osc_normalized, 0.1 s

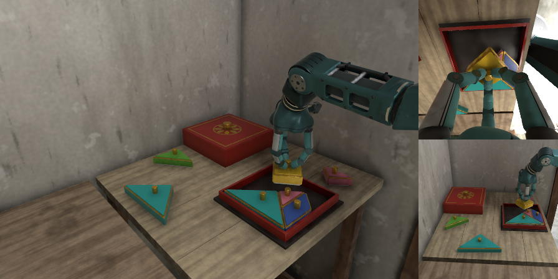R 352 68 116, -1 1 -100, -99 15 1, 10, tips 0 -13 152, 13 7 152, -10 6 153. Base. Camera -234 417 489, 88 -23 -42, -27 -96 -3

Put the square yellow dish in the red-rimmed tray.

[0.024, -0.039, -0.035, -0.009, 0.012, 0.037, 1.00, 0.000, 0.000, 0.000, 0.000, 0.000, 0.000, 0.000, 0.000, 0.000, 0.000, 0.000, 0.000]
